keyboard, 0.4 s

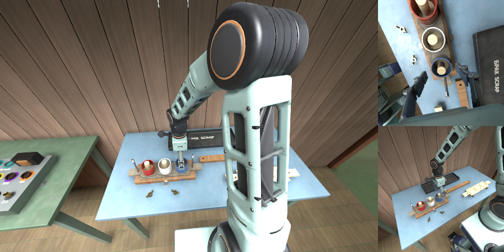R -41 586 400, 0 100 0, -10 0 100, 85. Base. Camera 717, 0 67 74, 100 0 0

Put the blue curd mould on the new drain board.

> f9
